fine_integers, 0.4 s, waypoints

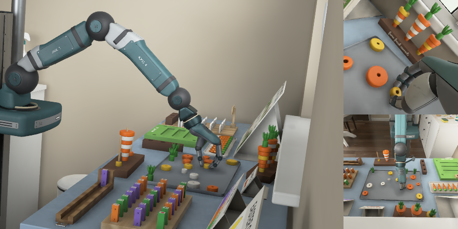R 735 32 21, 0 0 -100, 100 2 0, 15, tips 15 32 124, 24 63 125, 7 62 125. Base. Camera 1016 -1806 515, -22 96 -18, 97 24 10
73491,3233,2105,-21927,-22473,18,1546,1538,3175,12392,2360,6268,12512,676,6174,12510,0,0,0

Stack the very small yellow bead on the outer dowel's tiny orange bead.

60314,-260,9312,-22582,-21828,-2,71,1629,4262,12094,2253,5692,12361,644,5664,12322,0,0,0
